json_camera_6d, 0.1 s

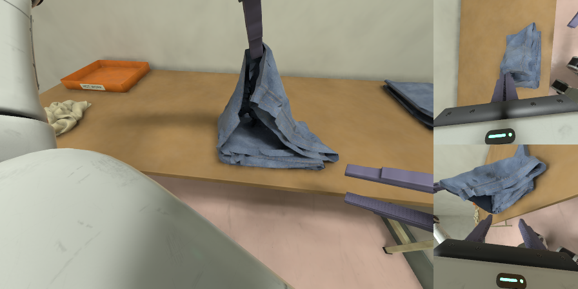R 275 84 291, -65 -11 75, 41 78 47, 76. L 83 -203 307, 33 35 88, 9 92 -39, 3. Base. Head 35 48. Camera 1183, 0 -67 -74
{"right": {"position": [0.275, 0.084, 0.291], "rotation": [0.636, -0.618, 0.463, 0.412, 0.779, 0.474], "gripper": 0.076}, "left": {"position": [0.083, -0.203, 0.307], "rotation": [0.940, -0.207, -0.271, 0.088, 0.915, -0.393], "gripper": 0.003}, "base": [0.000, 0.000, 0.000], "head": [0.611, 0.837]}

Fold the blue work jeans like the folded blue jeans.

{"right": {"position": [0.274, 0.082, 0.292], "rotation": [0.646, -0.608, 0.461, 0.401, 0.785, 0.473], "gripper": 0.076}, "left": {"position": [0.083, -0.203, 0.306], "rotation": [0.940, -0.208, -0.272, 0.088, 0.915, -0.393], "gripper": 0.000}, "base": [0.000, 0.000, 0.000], "head": [0.611, 0.837]}
